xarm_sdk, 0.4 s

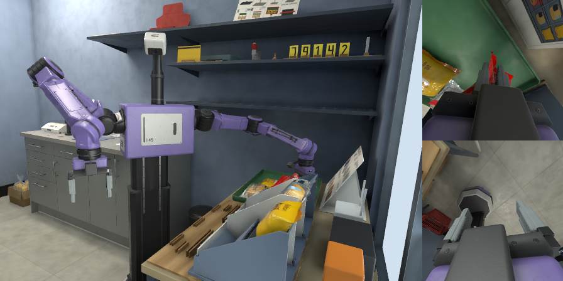R 433 -328 1031, 0 0 -100, 0 -100 0, 94. L 445 612 917, 0 1 -100, 96 -28 0, 18. Base. Camera 1302 -370 1359, -87 47 -17, 47 88 3
right.set_servo_cartesian([432.5, -328.1, 1030.6, -179.9, -0.1, 0.2])
right.set_gripper_position(850)
left.set_servo_cartesian([445.5, 611.6, 916.6, 179.9, -0.5, 73.9])
left.set_gripper_position(161)
base.move(0.0, 0.0, 0.0)

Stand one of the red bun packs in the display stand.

right.set_servo_cartesian([432.5, -328.0, 1030.5, -179.8, -0.2, 0.2])
left.set_servo_cartesian([438.0, 606.0, 993.1, 180.0, -0.2, 73.9])
left.set_gripper_position(84)
base.move(-0.2, 0.0, 0.0)
